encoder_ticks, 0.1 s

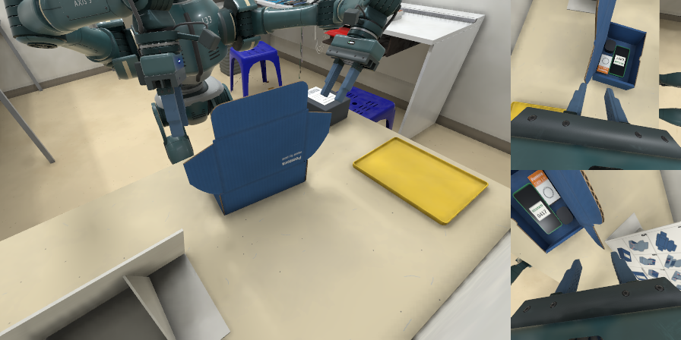R joints 121 25 -105 70 102 -90 -28, 583 -167 259, 27 -9 -96, 90 -32 28, 54. L joints 99 39 -80 64 118 -83 -59, 595 184 223, 13 -59 -80, -99 -10 -9, 34. Torso joints 247. Base. Camera 1021 -218 518, -67 30 -68, 46 89 -7
3424,2329,853,2849,3211,1021,1733,54,3170,2495,1138,2775,3389,1103,1382,34,247,0,0,2048

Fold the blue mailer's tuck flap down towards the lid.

3393,2300,873,2791,3185,1085,1557,54,3160,2434,1159,2649,3422,1055,1258,34,247,0,0,2048
